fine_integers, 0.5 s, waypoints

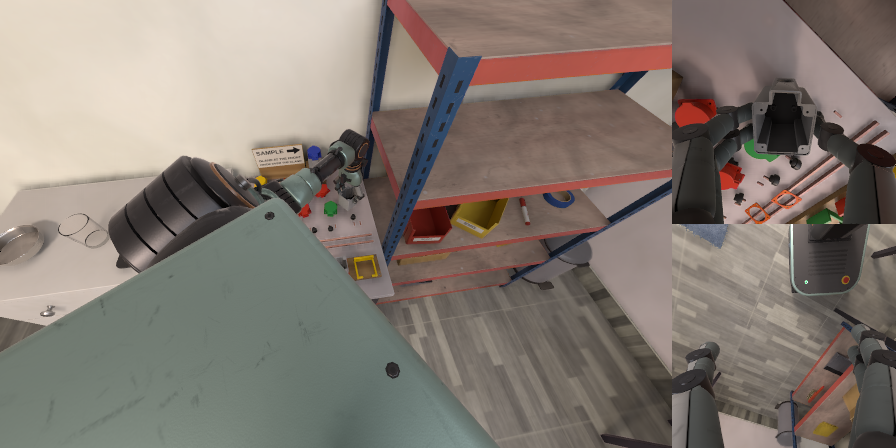R 181 -254 99, 0 0 -100, 0 100 0, 126, tips 0 -75 146, 12 74 147, -12 74 147. L 498 482 81, 0 3 -100, 10 -99 -3, 49, tips 0 33 145, 12 -33 146, -12 -33 147. Base. Head 51 57. Camera 96 56 795, 34 42 -84, 78 -63 0
18133,-25446,9942,-4,31371,-50,12610,0,-7488,14559,1151,7363,14674,-1152,7363,14674,49795,48245,8054,-31110,-1636,4,4875,0,3280,14527,1151,-3310,14645,-1151,-3300,14662,0,0,0,8942,10002

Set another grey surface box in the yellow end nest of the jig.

18157,-25451,9933,-2,31369,-43,12610,0,-7487,14560,1151,7360,14675,-1152,7360,14675,45641,40439,9008,-29407,9434,-282,3403,0,1922,14238,1151,-2216,14446,-1151,-2208,14466,3,4,0,8924,10002
